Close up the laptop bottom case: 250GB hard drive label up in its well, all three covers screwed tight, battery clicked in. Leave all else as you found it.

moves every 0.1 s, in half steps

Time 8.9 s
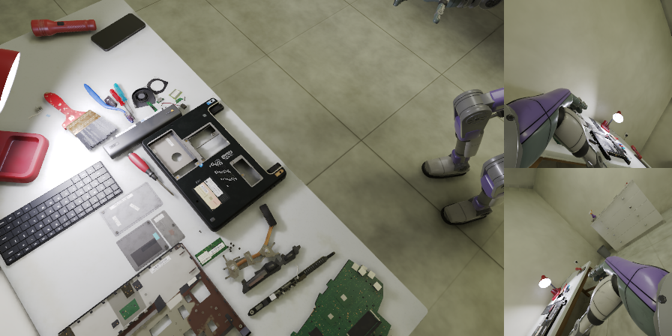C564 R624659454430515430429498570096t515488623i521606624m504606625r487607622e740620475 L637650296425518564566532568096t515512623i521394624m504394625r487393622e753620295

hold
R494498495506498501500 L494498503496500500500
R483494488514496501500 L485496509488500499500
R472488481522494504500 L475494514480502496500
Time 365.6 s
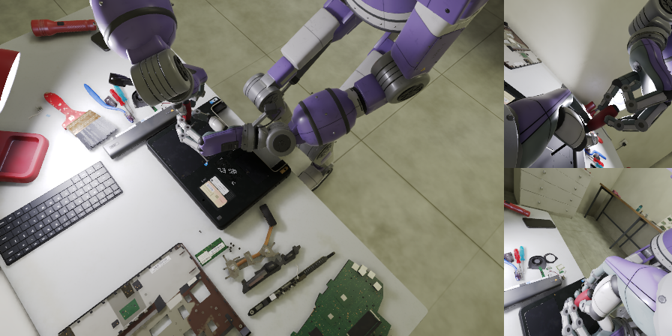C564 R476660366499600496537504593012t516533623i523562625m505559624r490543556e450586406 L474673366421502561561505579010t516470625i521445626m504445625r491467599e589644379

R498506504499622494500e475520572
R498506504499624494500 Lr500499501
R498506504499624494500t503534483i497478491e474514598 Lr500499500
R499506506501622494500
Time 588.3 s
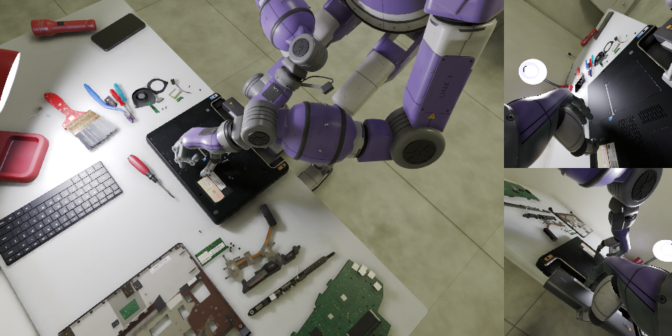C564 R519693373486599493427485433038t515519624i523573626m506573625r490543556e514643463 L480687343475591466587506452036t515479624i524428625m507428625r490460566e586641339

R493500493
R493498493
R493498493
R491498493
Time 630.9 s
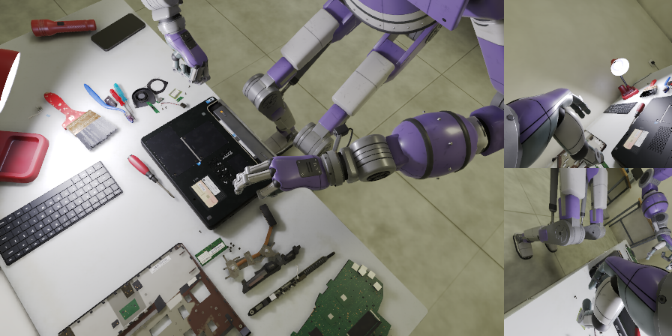C564 R471691409477595477587509452011t518529606i517566608m507544574r490540566e465601487 L513662319440579488577561515070t515496625i524411626m507410625r490460566e632622343

R496514498533490469500
R498512498526492477500
R500508500518496486500
R500504498509498493500
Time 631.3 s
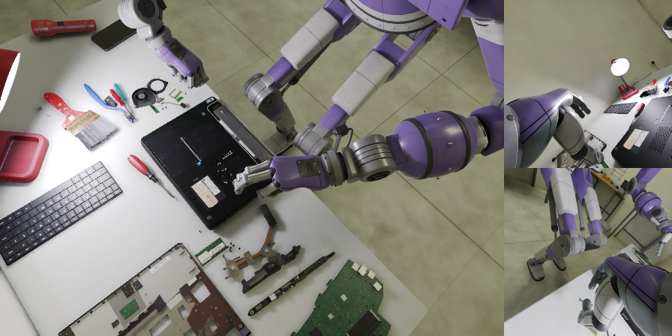C564 R472694410499600499591500459011t518529606i517566608m507544574r490540566e463609478 L513662319440579488577561515070t515496625i524411626m507410625r490460566e632622343

R500502500
hold
hold
hold
R500508500t500501500i500499500
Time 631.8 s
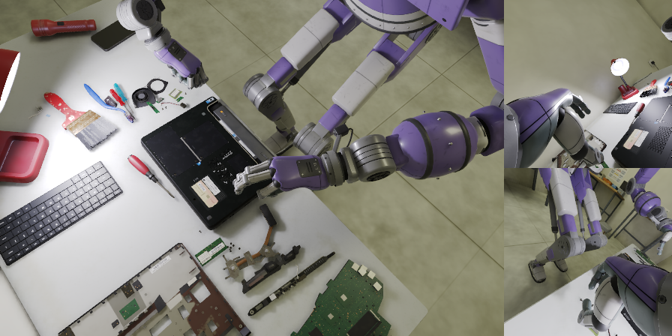C564 R472694410500600500591500459011t518529606i517566608m507544574r490540566e463609477 L513662319440579488577561515070t515496625i524411626m507410625r490460566e632622343

R500516500t500503499i501496499m500500498r500500498
R500520500t500501500i500499500m499500500r499500500
R500518500t500503499i500497499m500500499r500500499
R500514500t500501500i500499500m500500501r500500501
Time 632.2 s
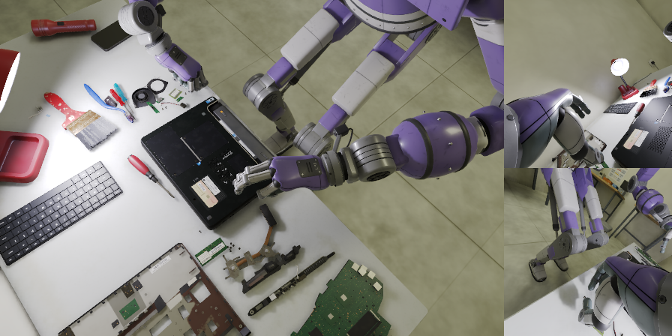C564 R472698410500600500591500459007t518531606i518563607m506544573r490540565e463611476 L513662319440579488577561515070t515496625i524411626m507410625r490460566e632622343

R500510500
R500506500t500502499i500496499m500500498r500500498
Rt500500501i500500501m500500501r500500501
Rt500499501m500500501r500500501
Ri500502501
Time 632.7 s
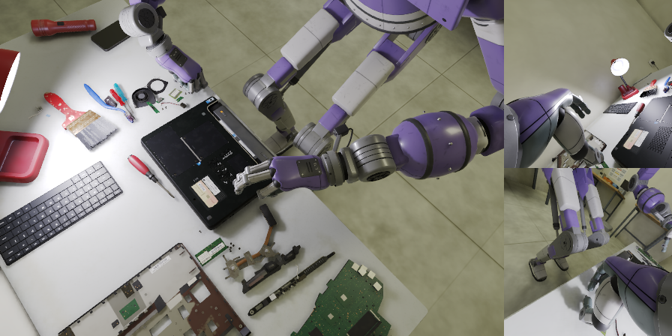C564 R472699410500600500591500459006t518532606i518562608m507544574r490540566e464612476 L513662319440579488577561515070t515496625i524411626m507410625r490460566e632622343

hold
R500502500
R500506500
R500506500
R500506500
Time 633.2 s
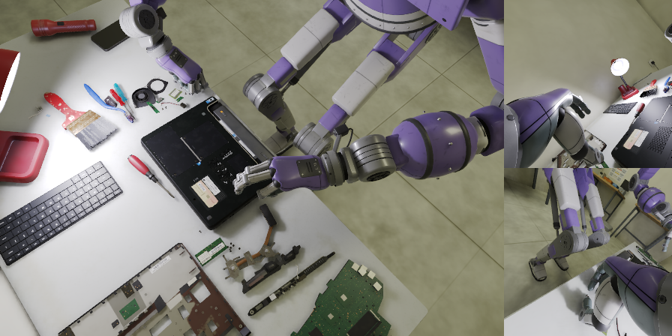C564 R472700410500600500591500459007t518531607i518563608m507544574r490540566e464612475 L513662319440579488577561515070t515496625i524411626m507410625r490460566e632622343

hold
R500500500
Ri499501500
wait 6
R500502500
hold
hold
Rt500503500i500497501
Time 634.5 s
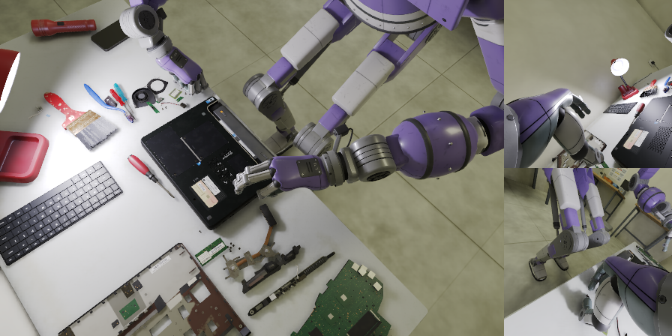C564 R472700410500600500591500459007t518531607i518563607m507544574r490540566e464613475 L513662319440579488577561515070t515496625i524411626m507410625r490460566e632622343

Rt500505500i501496501
R498504500i501495500
R498504502i501495500
Ri500495500
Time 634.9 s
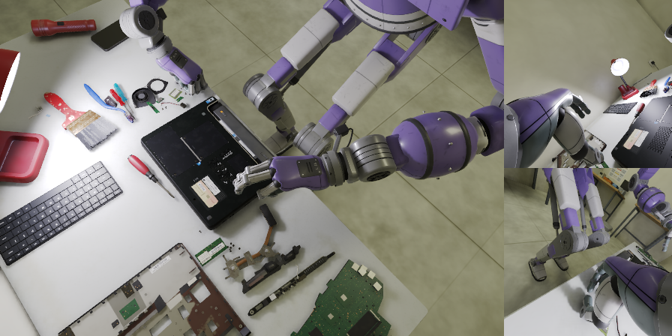C564 R472700409500600500591500459000t518536606i519558607m507544574r490540566e464613475 L513662319440579488577561515070t515496625i524411626m507410625r490460566e632622343

Rt500501500i500496501
Rt500502500i500496501
Rt500503500i500496500
Rt500503500
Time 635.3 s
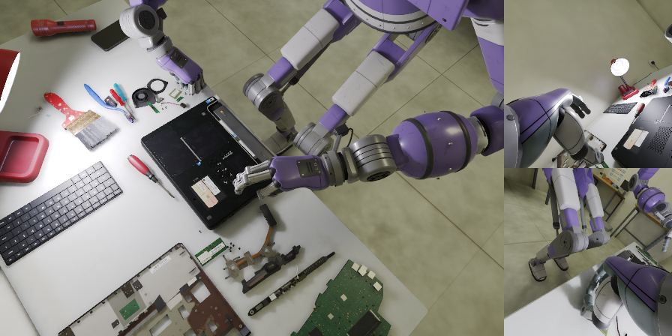C564 R472700410500600500591500459000t518538607i519553608m507544574r490540566e464613475 L513662319440579488577561515070t515496625i524411626m507410625r490460566e632622343

R498502502t500504500i500498500
Rt500501499
Rt501503498i501496498m500500497r500500497
R500504500
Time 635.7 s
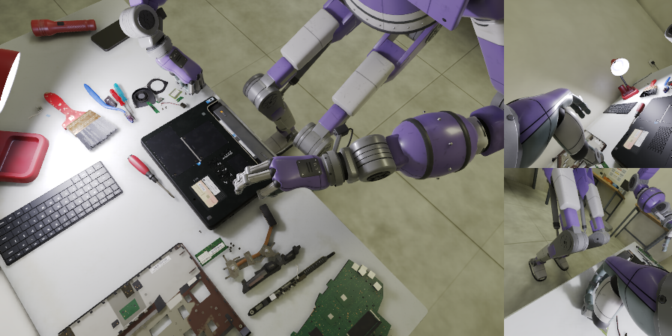C564 R472700410500600500591500459000t517539607i519553608m507544574r490540566e464613475 L513662319440579488577561515070t515496625i524411626m507410625r490460566e632622343

Ri501496498m500500497r500500497
Rt500504498m500500497r500500497
Rm500500497r500500497
Rm500500497r500500497
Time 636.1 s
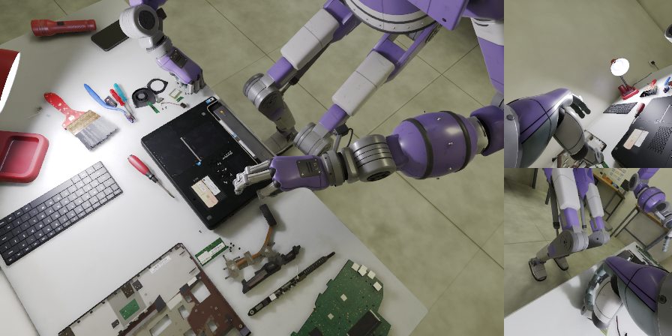C564 R472700410500600500591500459000t518539606i520552607m507544570r490540562e464613475 L513662319440579488577561515070t515496625i524411626m507410625r490460566e632622343

hold
Rm500500497r500501498
R500500500
R500496500
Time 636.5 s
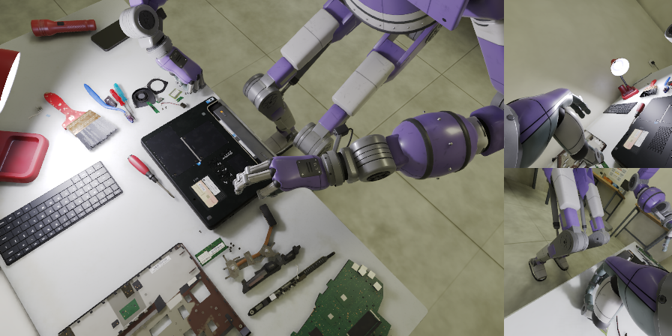C564 R472700410500600500591500459000t517539607i520552608m507544566r490541559e464613475 L513662319440579488577561515070t515496625i524411626m507410625r490460566e632622343

R500490500t501504498m500501498r500501499
R500486500500498500500
R500482500
R500482500
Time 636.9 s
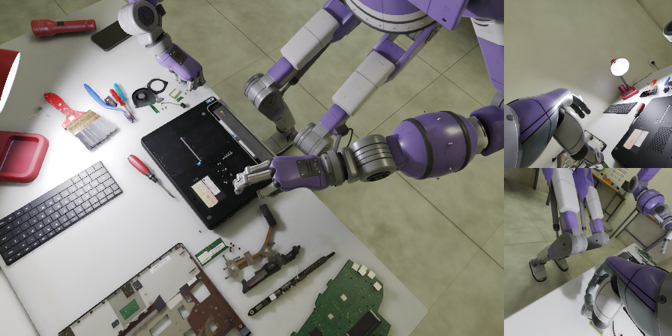C564 R472697410500600500592500460000t518539607i520552608m507545564r490542558e463611476 L513662319440579488577561515070t515496625i524411626m507410625r490460566e632622343

R500482500
R500484500
R500486500
R500492500
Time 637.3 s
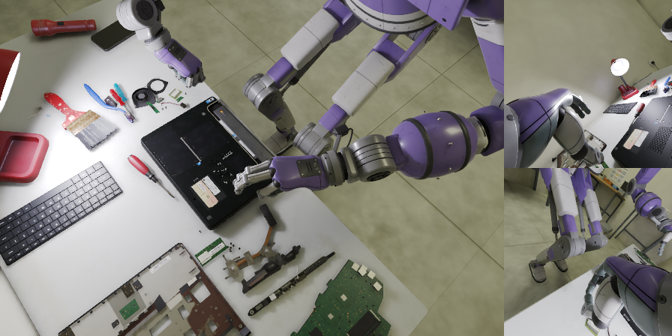C564 R472694410500600500592500460000t518539607i520552608m507545564r490542558e463609477 L513662319440579488577561515070t515496625i524411626m507410625r490460566e632622343

R500496500
hold
hold
R500500502500502502500
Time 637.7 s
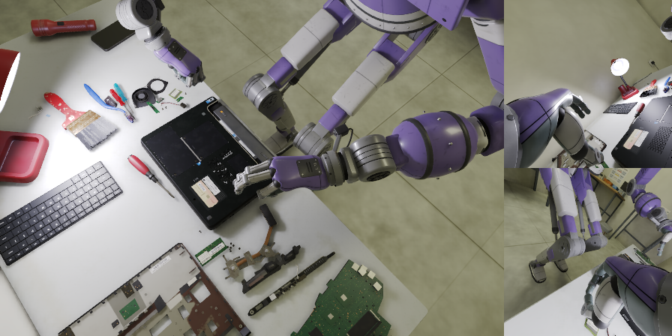C564 R472694410500600500592500460000t518539607i520552608m507545564r490542558e463609477 L513662319440579488577561515070t515496625i524411626m507410625r490460566e632622343

R500496500491504511500
R502492498480504520500
R502488498467506531500
R502486498458510536500
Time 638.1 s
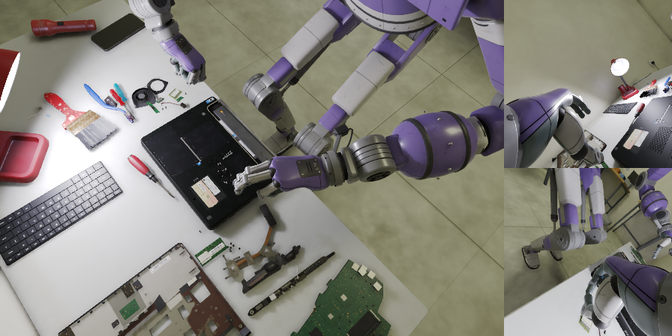C564 R471692409482597483589509455000t518539607i520552608m507545564r490542558e464604484 L513662319440579488577561515070t515496625i524411626m507410625r490460566e632622343

R502488498454512538500
R502494496452512537500
R502500498450514537500
R502504498450514535500
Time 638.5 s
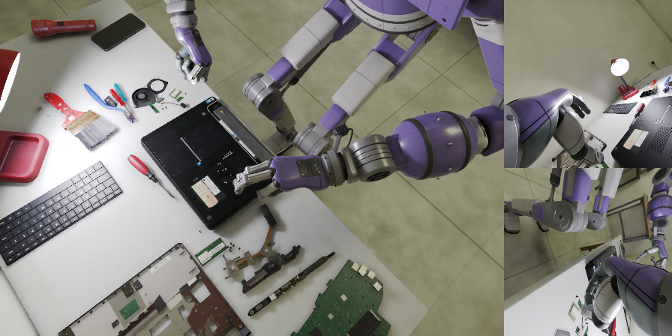C564 R470690407456578456581514443000t518539607i520552608m507545564r490542558e469597493 L513662319440579488577561515070t515496625i524411626m507410625r490460566e632622343

R502508500448514533500
R500510500449514531500
R500512500449514531500i500497499
R500514498448514533500
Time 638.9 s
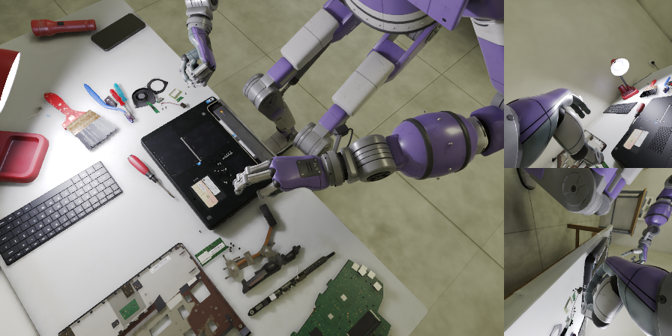C564 R470691406436546438572508431000t518540606i519551607m507545564r490542558e476603496 L513662319440579488577561515070t515496625i524411626m507410625r490460566e632622343

R502518500451514531500t500503498
R502522498455514528500
R502522498472508517500t500504498
R500520498489504507500
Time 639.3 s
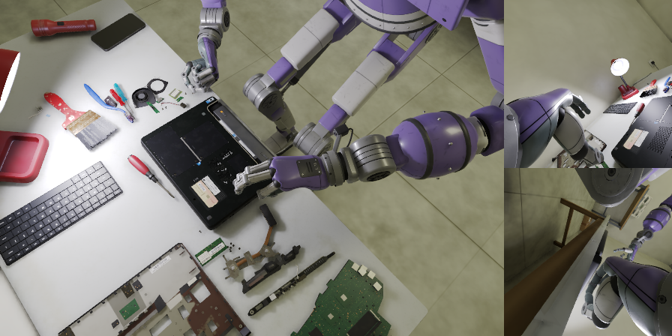C564 R470694406426518435566500425000t517540606i519551607m507545564r490542558e485617491 L513662319440579488577561515070t515496625i524411626m507410625r490460566e632622343

R500514500t500502499i500498499m500500501
Rm500499502r500500501
Rm500499503r500500502
Ri500499499
Rm500500502r500499501
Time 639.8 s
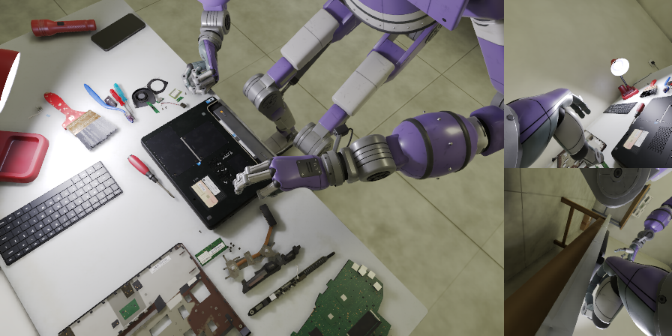C564 R470695406426517435566500425000t517540606i519551607m507544567r490542560e486619490 L513662319440579488577561515070t515496625i524411626m507410625r490460566e632622343

Rr500499501
Rt500501499
R500502500
R500504500
R500504500
R500504500
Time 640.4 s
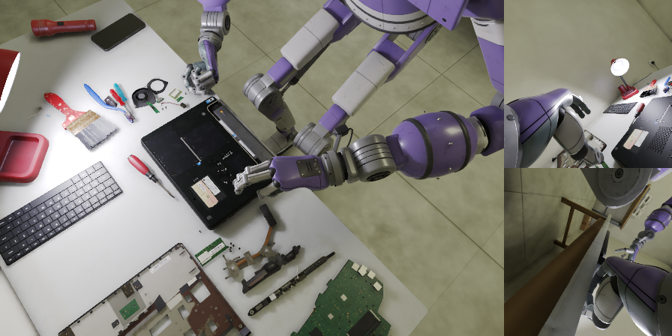C564 R470696406426518435566500425000t517539606i519551607m507544568r490541560e486619490 L513662319440579488577561515070t515496625i524411626m507410625r490460566e632622343

Rt501502499
hold
hold
R500488500
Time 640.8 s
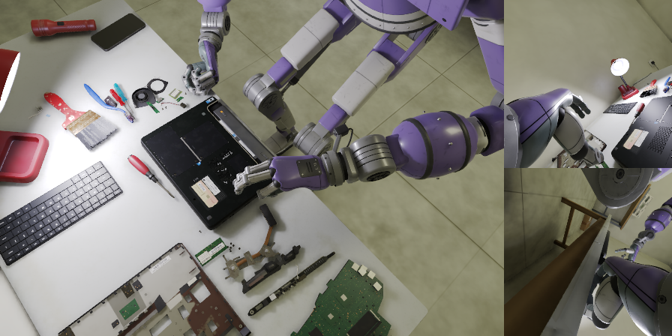C564 R470696406426518435566500425000t518539606i519551607m507544568r490541560e486620490 L513662319440579488577561515070t515496625i524411626m507410625r490460566e632622343

R500478500502500500500i500498499
R498482500511496493500
R498488500523494486500
R498488502534490481500
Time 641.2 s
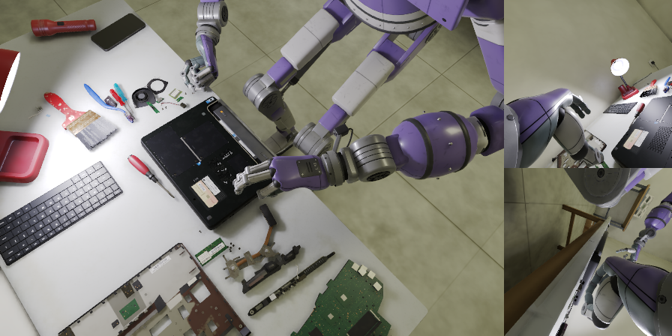C564 R470693406429530436568504427000t518539606i519551607m507544568r490541560e482614493 L513662319440579488577561515070t515496625i524411626m507410625r490460566e632622343

R498486502541488476500
R498486500543488472500
R498484500545488470500
R500486500545486470500
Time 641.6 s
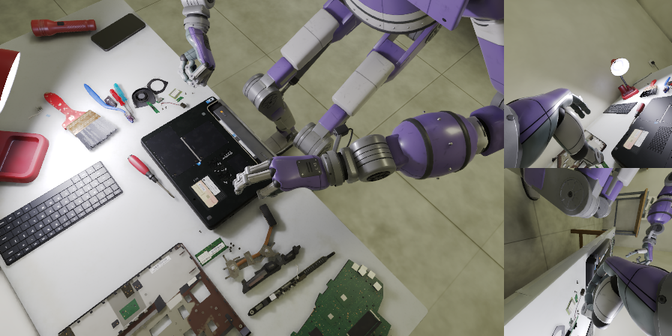C564 R470691406444562445576512436000t518539606i519551607m507544568r490541560e474602495 L513662319440579488577561515070t515496625i524411626m507410625r490460566e632622343

R500488500545486470500
R498492500545486470500e458476476
R498492500545488470500e461488470
R498496500543488468500
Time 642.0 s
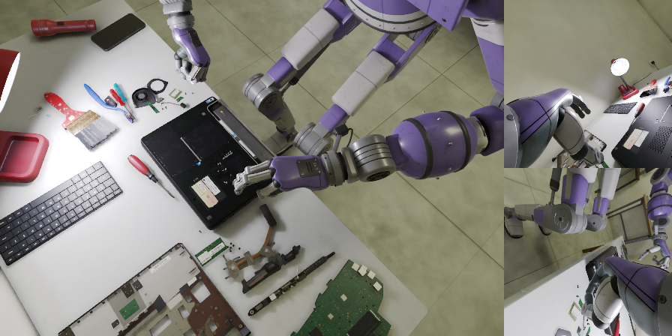C564 R470690407464587465584514447000t518539606i519551607m507544568r490541560e466596491 L513662319440579488577561515070t515496625i524411626m507410625r490460566e632622343

R500502498542488466500
R496506498542488464500
R494510495540490464500
R496510496533492469500
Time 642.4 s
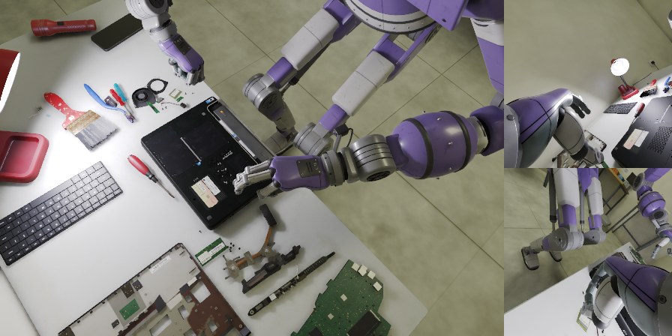C564 R471692408491599490590504458000t518539606i519551607m507544568r490541560e462603482 L513662319440579488577561515070t515496625i524411626m507410625r490460566e632622343

R498510498524494476500
R498508498516498485500
R498504498507500493500
hold
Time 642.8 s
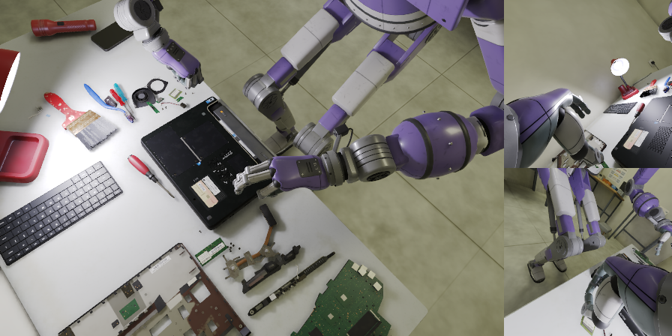C564 R471693408501600500591499460000t518539606i519551607m507544568r490541560e461608476 L513662319440579488577561515070t515496625i524411626m507410625r490460566e632622343

hold
hold
R500500500500486502500i500499500m500500501r500500501
R502498498500470500500t500498500i500504500m500500502r500500503
R504496498502454500500t500494501i499509500m500498504r500499505
